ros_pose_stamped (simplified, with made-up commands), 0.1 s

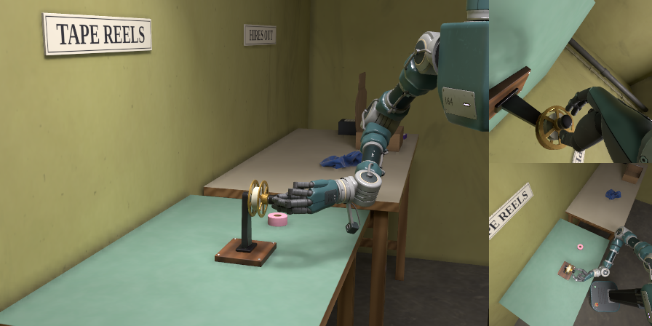R 447 -181 151, 90 -43 1, 43 90 -3, 36, tips 15 21 124, 23 73 125, 6 72 125, -10 40 65, -22 40 59. Base. Camera 762 1197 541, -16 -97 -21, -99 16 0
pose: {position: {x: 0.4474, y: -0.1806, z: 0.1506}, orientation: {x: 0.143, y: 0.690, z: -0.165, w: 0.689}}
gripper: {position: 0.0364}
thumb: {thumb_x: 0.0151, thumb_y: 0.0212, thumb_z: 0.1241}
index: {index_x: 0.0234, index_y: 0.0729, index_z: 0.1250}
middle: {middle_x: 0.0064, middle_y: 0.0723, middle_z: 0.1249}
ring: {ring_x: -0.0098, ring_y: 0.0405, ring_z: 0.0654}
little: {little_x: -0.0217, little_y: 0.0397, little_z: 0.0586}
base: {forward: 0.0000, left: 0.0000, turn_left: 0.000}

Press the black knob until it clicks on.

pose: {position: {x: 0.4358, y: -0.1636, z: 0.1501}, orientation: {x: 0.147, y: 0.690, z: -0.168, w: 0.688}}
gripper: {position: 0.0365}
thumb: {thumb_x: 0.0144, thumb_y: 0.0214, thumb_z: 0.1241}
index: {index_x: 0.0233, index_y: 0.0730, index_z: 0.1250}
middle: {middle_x: 0.0065, middle_y: 0.0723, middle_z: 0.1248}
ring: {ring_x: -0.0099, ring_y: 0.0404, ring_z: 0.0653}
little: {little_x: -0.0218, little_y: 0.0398, little_z: 0.0589}
base: {forward: 0.0000, left: 0.0001, turn_left: 0.000}
